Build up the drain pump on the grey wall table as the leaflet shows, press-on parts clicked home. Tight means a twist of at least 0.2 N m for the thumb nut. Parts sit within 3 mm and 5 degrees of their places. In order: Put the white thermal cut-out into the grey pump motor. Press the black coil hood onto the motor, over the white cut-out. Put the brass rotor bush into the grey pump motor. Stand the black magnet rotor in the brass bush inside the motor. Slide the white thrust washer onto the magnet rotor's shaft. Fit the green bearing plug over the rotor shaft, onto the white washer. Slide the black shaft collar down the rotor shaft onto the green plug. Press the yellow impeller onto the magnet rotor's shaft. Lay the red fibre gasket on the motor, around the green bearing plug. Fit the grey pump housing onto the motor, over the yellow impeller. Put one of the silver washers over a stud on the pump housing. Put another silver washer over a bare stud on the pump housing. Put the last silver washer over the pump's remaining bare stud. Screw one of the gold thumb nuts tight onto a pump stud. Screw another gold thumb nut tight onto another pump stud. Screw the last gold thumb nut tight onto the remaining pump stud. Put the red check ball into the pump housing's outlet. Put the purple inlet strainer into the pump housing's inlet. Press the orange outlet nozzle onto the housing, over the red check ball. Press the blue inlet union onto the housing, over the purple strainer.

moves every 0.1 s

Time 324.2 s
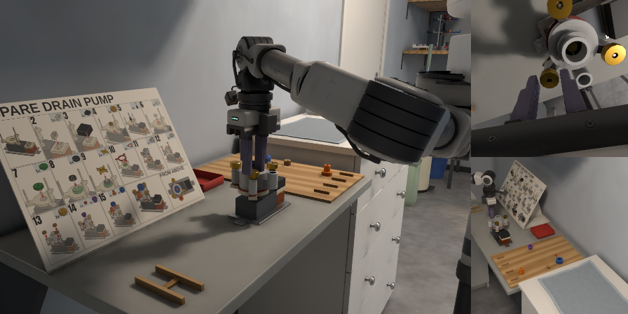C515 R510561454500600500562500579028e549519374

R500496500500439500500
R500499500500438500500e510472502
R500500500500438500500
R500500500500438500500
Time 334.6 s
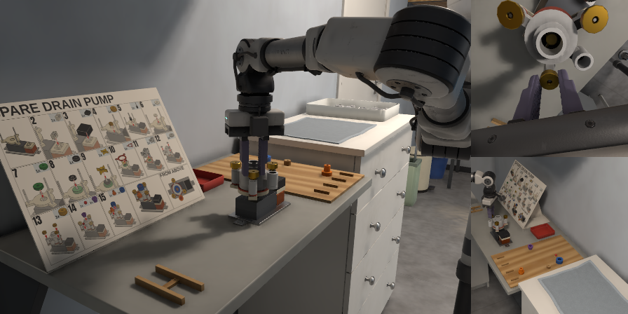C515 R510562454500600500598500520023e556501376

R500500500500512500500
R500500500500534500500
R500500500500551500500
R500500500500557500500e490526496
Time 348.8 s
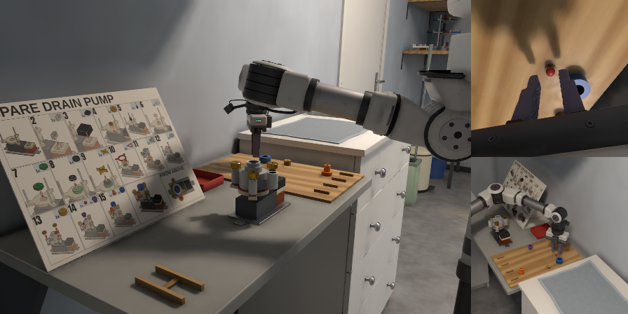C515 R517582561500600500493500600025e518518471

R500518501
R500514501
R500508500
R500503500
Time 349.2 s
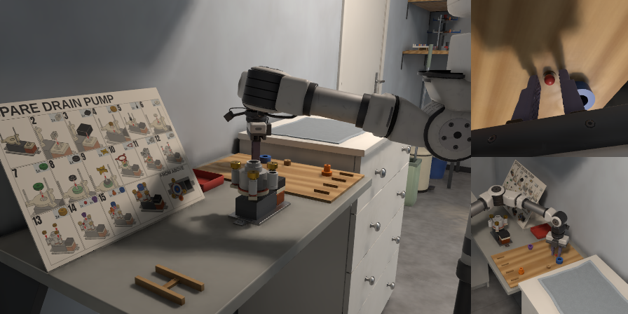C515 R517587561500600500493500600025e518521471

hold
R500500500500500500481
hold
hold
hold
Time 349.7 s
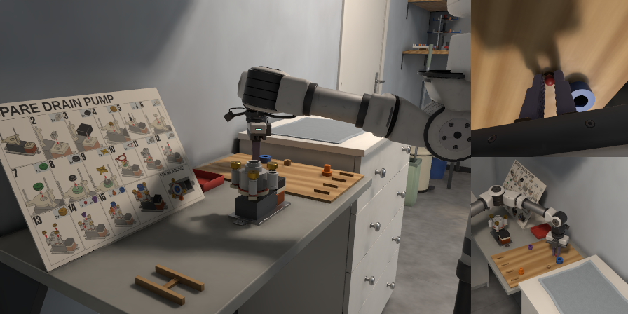C515 R517587561500600500493500600012e518521471

hold
hold
R500499500
R500492500
R500483499
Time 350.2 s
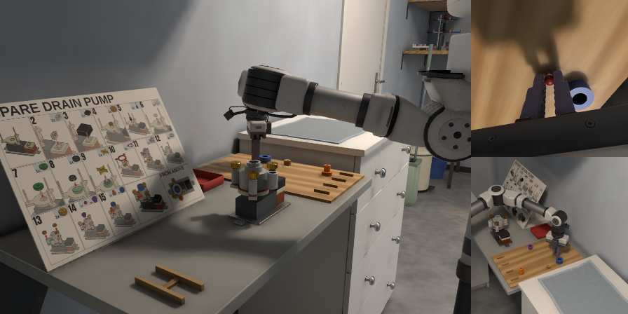C515 R517584561500600500493500600012e518521471

R500471495
R501462488
R501461474
R501466460
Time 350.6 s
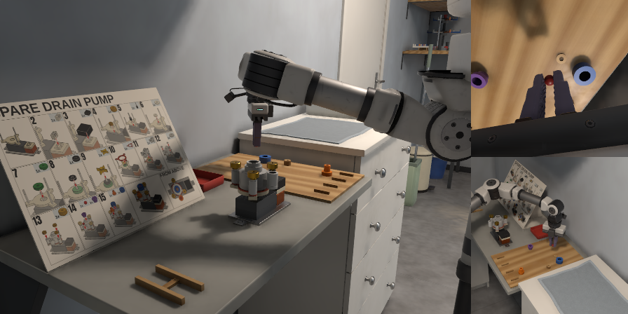C515 R517570554500600500494500600012e518513465

R501474451e498479452
R502481447
R502486445
R501488444
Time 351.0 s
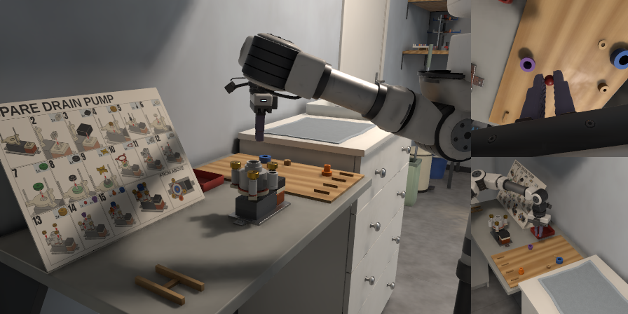C515 R518562532499600501494499600012e517506444

R502490444
R502490444
R502490444
R502490444
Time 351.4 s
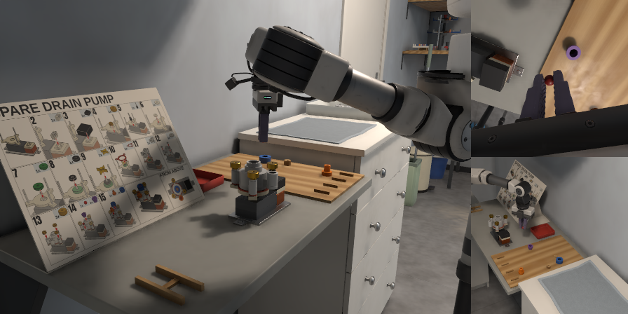C515 R519557509499600501494499600012e522504421

R502491444
R502491443
R501490444
R501490444
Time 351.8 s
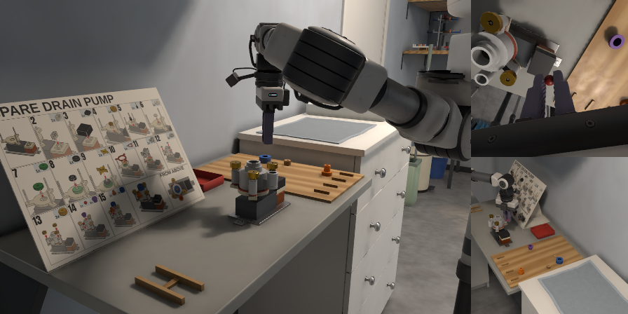C515 R520553485500600501494499600012e531506399

R502492444
R502497444499500500500
R501507451e533514460
R501517460
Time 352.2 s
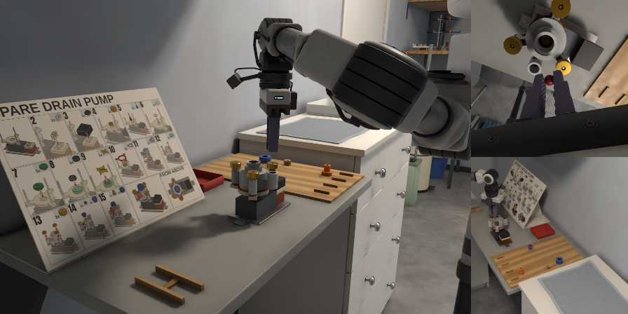C515 R521553464499600500494500600012e545511380

R501521476
R500519490
R499511498
hold
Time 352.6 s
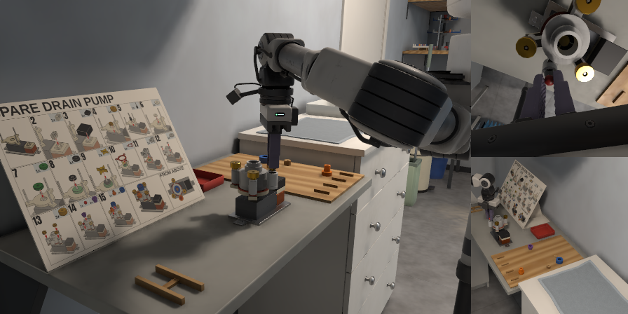C515 R521560459500600500494500600012e549516375

hold
hold
R500503501
R500505501
R500505500
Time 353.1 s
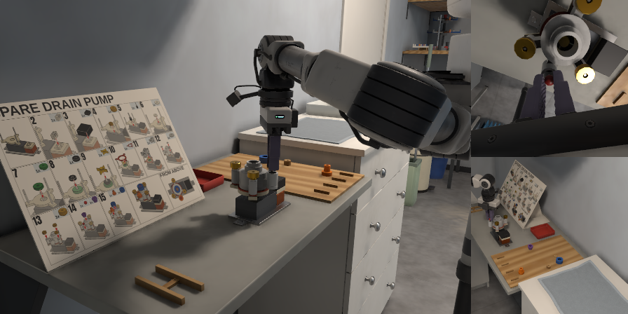C515 R521561460500600500494500600012e549516375

R500504500
R500504500
R500504500
hold
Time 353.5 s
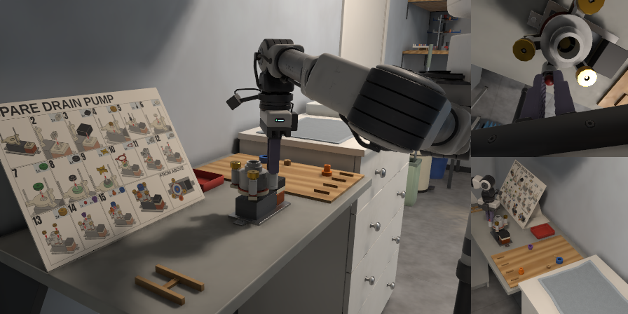C515 R521563460500600500494500600012e549517375

hold
hold
R500500500501500499510
hold
R500500500500500500500
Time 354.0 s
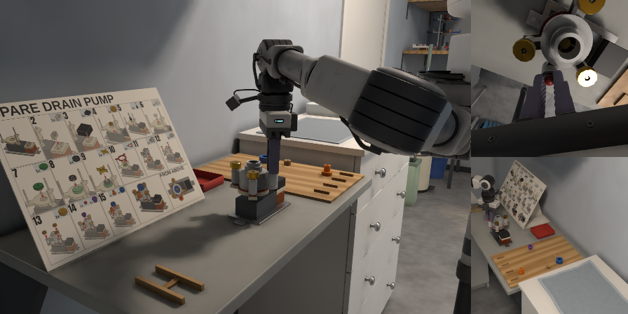C515 R521563459501600501494499600012e549518374

hold
hold
hold
R500496500
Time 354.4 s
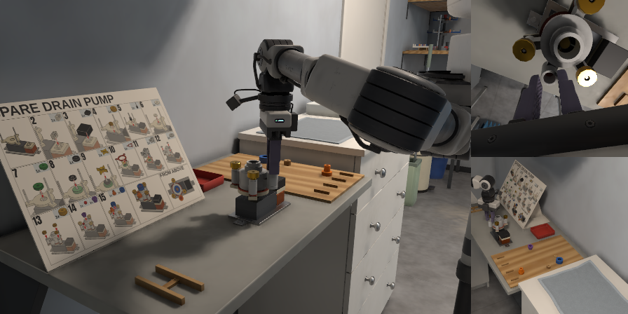C515 R521562460500600500494500600022e549518374

R500489500
R500480505500500500520
R500472513
R500475527
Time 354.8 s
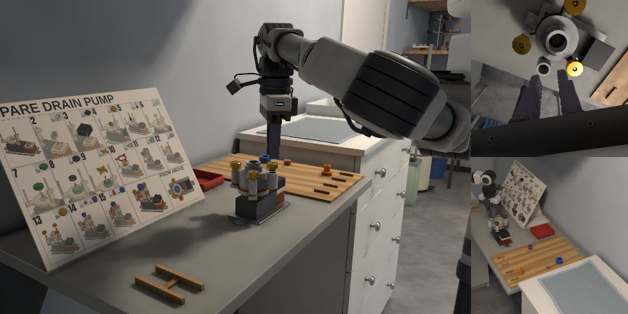C515 R521553463500600500494500600026e547513377

R499488542
R499501551
R499509554
R500513553
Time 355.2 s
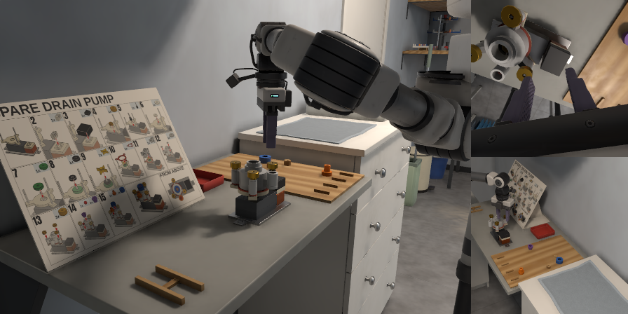C515 R520553481500600500494500600042e534507393

R499514553e473493547
R499515553e476495548
R499517553
R499521551
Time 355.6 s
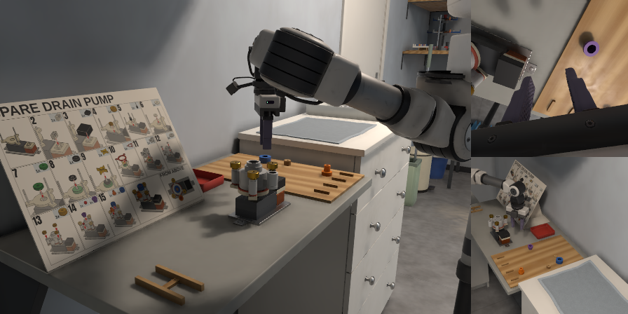C515 R520561506500600499494501600042e524505414

R499525549
R499531542
R499536532
R500534519
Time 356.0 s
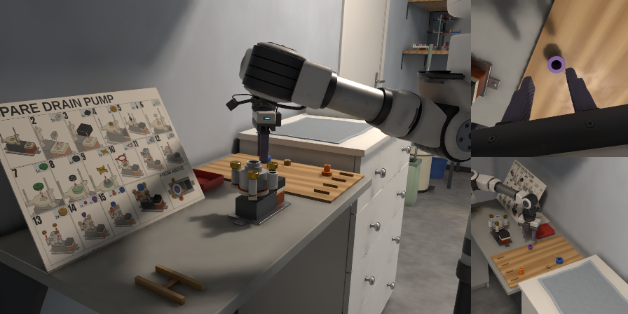C515 R520574522500600499494501600042e517510431

R500527509
R500517502
hold
hold
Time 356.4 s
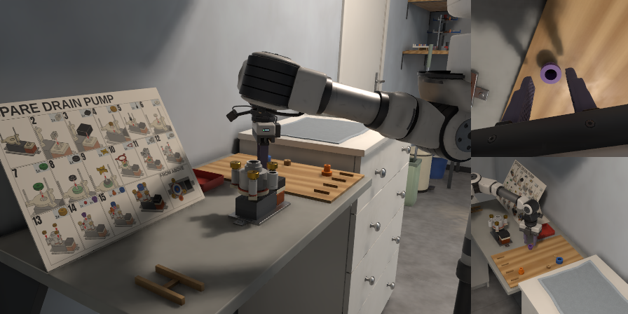C515 R520580523500600500494500600042e516514433

R500500500
hold
R500503501
R500508501
R500511501
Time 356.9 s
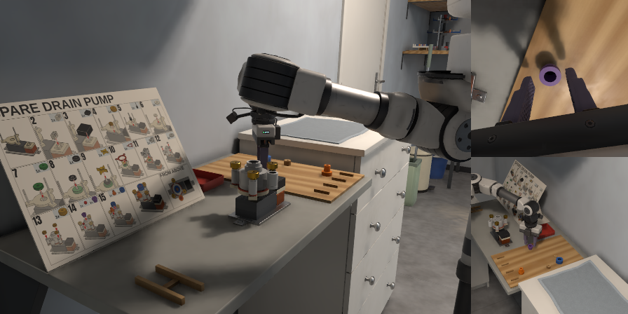C515 R520582524500600500494500600042e516514434

R500511501
R500508501
hold
hold
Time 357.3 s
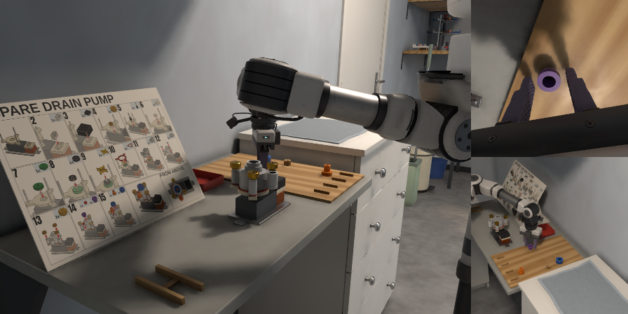C515 R520585524500600500494500600042e515516434

R500500499500500500478
hold
hold
hold
hold
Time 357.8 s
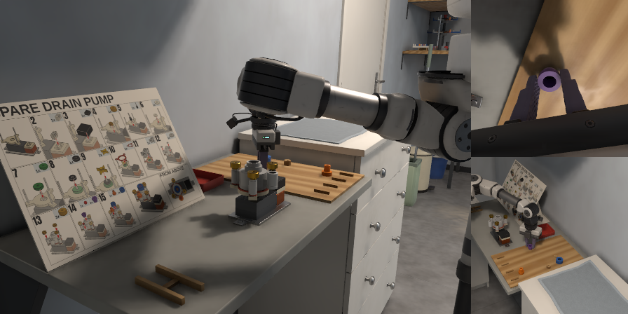C515 R520585524500600500494500600028e515516434

hold
R500499500
R500493500
R500485499500500500490
R499475493
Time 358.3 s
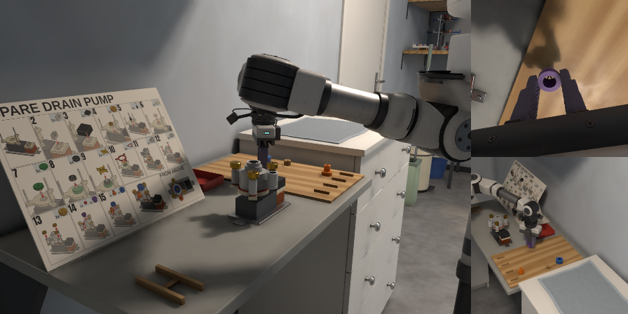C515 R520580523500600500494500600028e516515434

R497467486
R496463476
R495464467
R494468460
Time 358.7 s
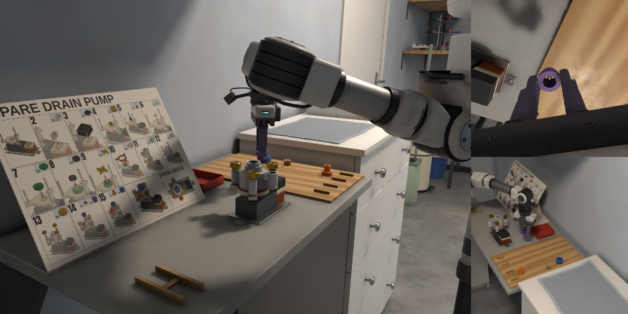C515 R518565512500600501494499600028e519508423

R493471457499500500500
R493474455
R493477454
R493478453
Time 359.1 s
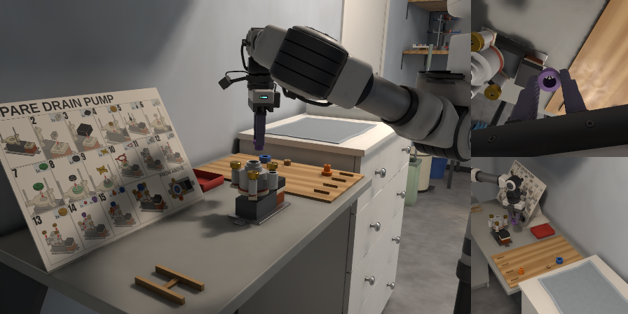C515 R515555493500600500494500600028e527505406

R493478453
R493480453
R493485453
R493496457e523506469
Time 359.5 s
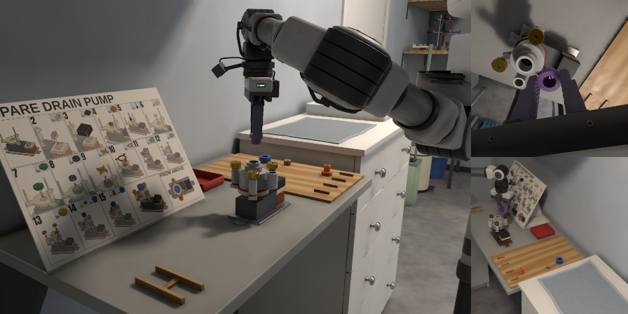C515 R512547473500600500494500600028e537506390

R494508465e519509474
R496515479
R499516492
R500511499
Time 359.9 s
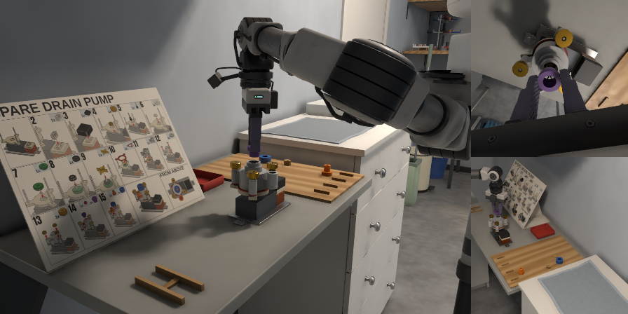C515 R511553466500600500494500600028e542510383

hold
hold
hold
R500502501
R500504501
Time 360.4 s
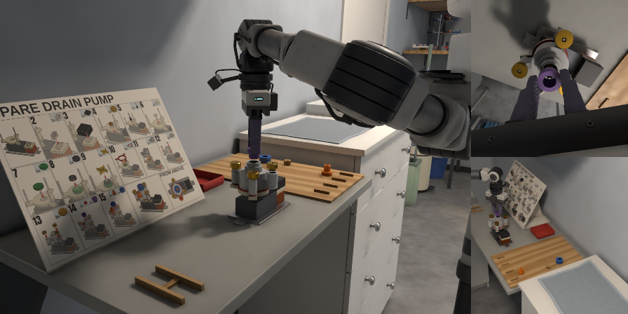C515 R511553466500600500494500600028e542510383

R500505501
R500504500
R500504500
R500505500
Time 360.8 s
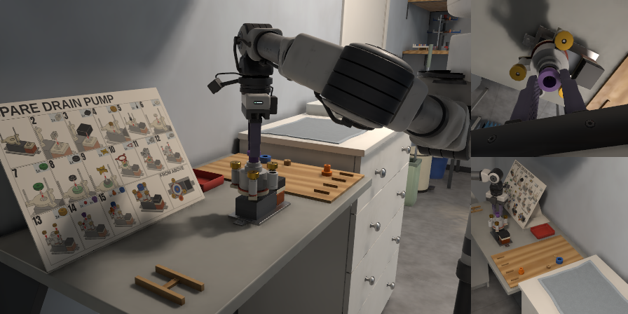C515 R511555466500600500494500600028e542511382

R500507500
R500509500
R500507500
R500505500
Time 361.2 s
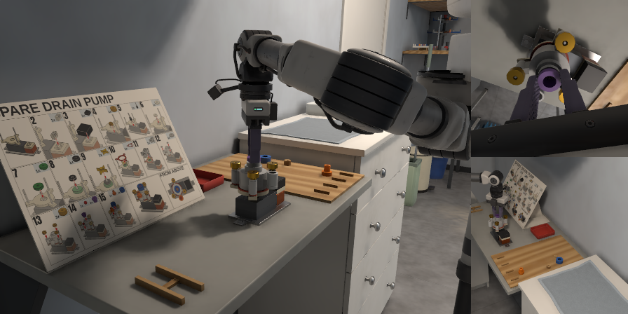C515 R511558466500600500494500600028e542513382

hold
hold
R500501500500500500510
hold
hold
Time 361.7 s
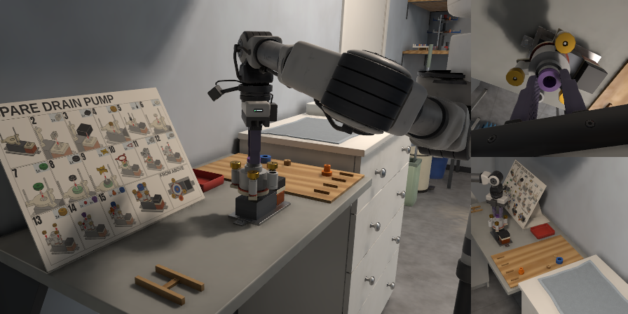C515 R511559466500600500494500600028e542513382

hold
hold
hold
R500498500500500500492
R500492500
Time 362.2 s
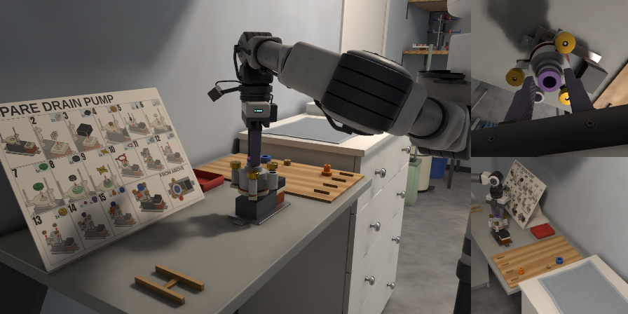C515 R511559466500600500494500600038e542513382

R501485502
R507477509
R515474519
R525483530
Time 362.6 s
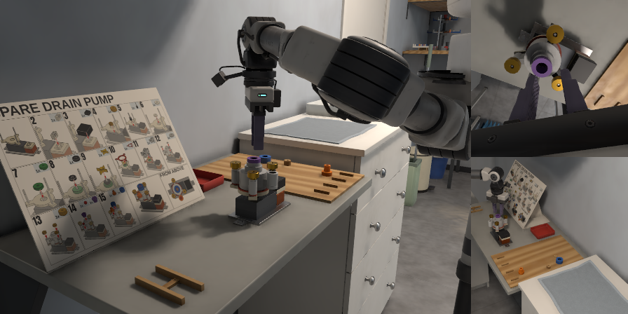C515 R514550470500600500494500600030e541508385

R532495538
R534505542
R534509543
R534510543e475500538
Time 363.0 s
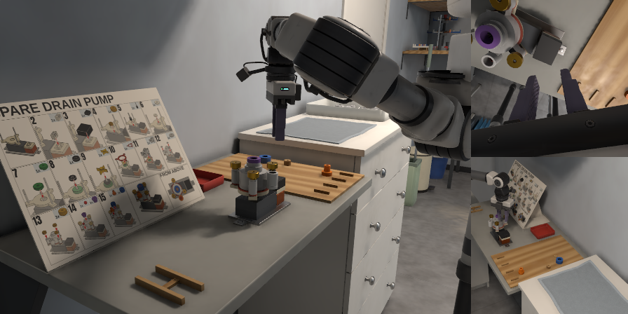C515 R527551487500600499494501600030e533502398

R535510542e475503541
R534510542e474508546
R534510542e476508550
R534510542501500499500e482503552
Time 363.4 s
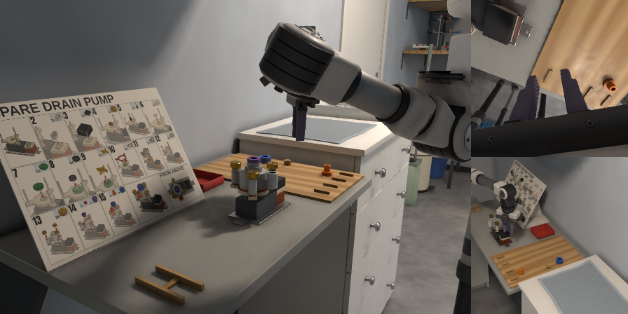C515 R542555505500600499494501600030e523504417

R534511542e488498553
R534512542e487508557
R534514542e490511559
R532518541e495508556
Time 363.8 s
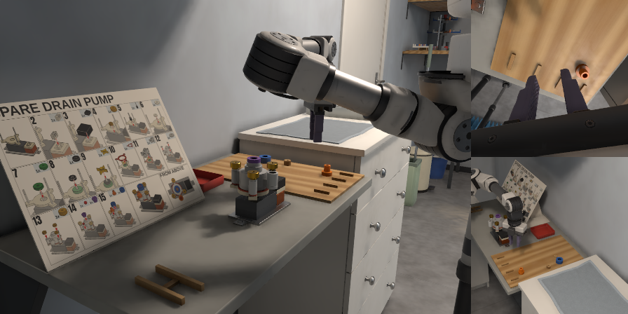C515 R556560523500600500493500600030e518506441

R530523537e500504551
R524530530
R517534521
R509530511
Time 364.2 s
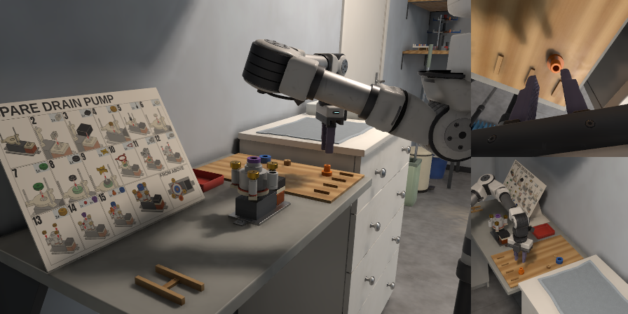C515 R567572536500600499493501600030e518509460

R503521504
R500511501
R500504500
hold
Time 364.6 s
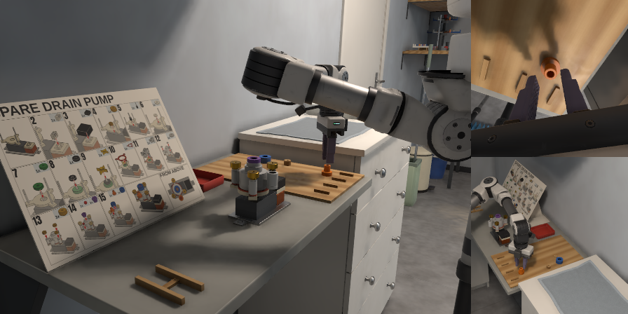C515 R567578537500600500493500600030e517512462

hold
R499504500
R499509501
R500513501
